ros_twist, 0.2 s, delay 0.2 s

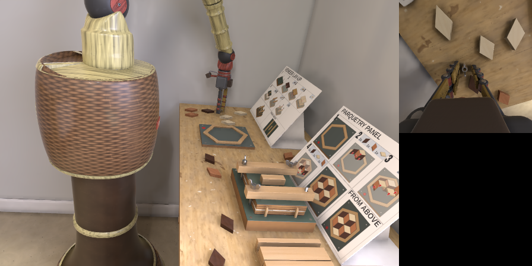R 457 494 24, 1 0 -100, -31 -95 -1, 32. Base. Camera 326 -933 556, 3 90 -43, 99 2 10

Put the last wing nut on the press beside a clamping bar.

twist: {linear: {x: 0.000, y: 0.000, z: 0.000}, angular: {x: 0.00, y: 0.00, z: 0.00}}
gripper: {position: 0.000}
cmd_vel: {linear: {x: 0.000, y: 0.000}, angular: {z: 0.00}}
